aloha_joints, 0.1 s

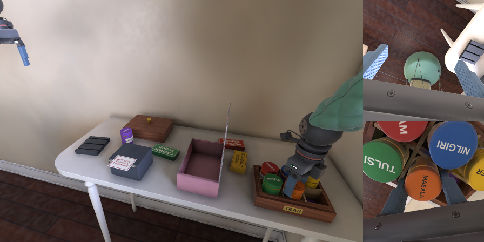R joints 38 94 -92 89 97 -36 -38, 367 -870 68, 0 0 -100, 48 -88 0, 51. L joints 58 39 -61 106 68 -103 58, 750 157 351, 0 0 -100, 0 -100 0, 110. Torso joints 890. Base. Camera -23 -516 505, 88 -2 -47, -1 -100 1
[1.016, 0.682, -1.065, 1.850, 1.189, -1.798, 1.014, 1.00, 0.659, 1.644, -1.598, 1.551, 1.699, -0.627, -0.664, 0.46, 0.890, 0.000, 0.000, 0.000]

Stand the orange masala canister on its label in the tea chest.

[1.017, 0.680, -1.066, 1.848, 1.188, -1.799, 1.014, 1.00, 0.658, 1.642, -1.599, 1.549, 1.700, -0.627, -0.665, 0.62, 0.889, 0.000, 0.000, 0.000]
